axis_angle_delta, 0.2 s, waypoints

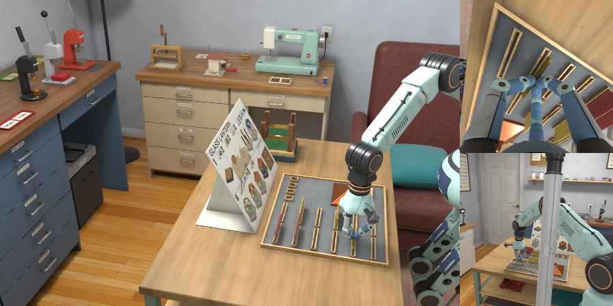R 423 461 907, 0 1 -100, 100 -7 0, 1, tips 0 -11 145, 4 4 145, -7 4 144. Base. Camera 560 1626 1780, 17 -86 -48, -98 -19 0

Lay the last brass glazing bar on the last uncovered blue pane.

position: 0.9 -2.7 2.6; rotation: -0.02 0.01 1.00 1.3; gripper: 0.0; thumb: 0.0 1.0 -0.5; index: -1.4 -0.9 -0.9; middle: 1.1 -0.6 -0.7
base: 0.0 0.0 0.0
